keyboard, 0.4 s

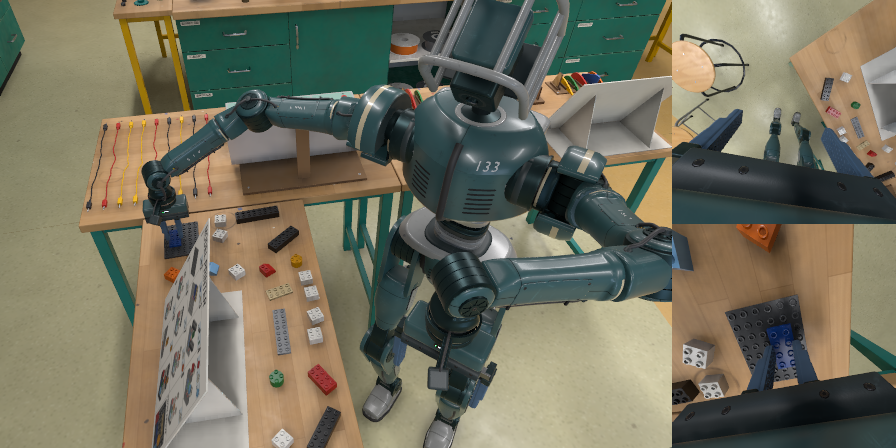R -443 1015 1015, 1 100 0, -97 1 -24, 25. L 153 673 384, 0 100 0, -84 0 55, 110. Base. Camera 1044, 1 69 72, 100 -1 0

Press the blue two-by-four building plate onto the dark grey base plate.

R> d1 f15 x25
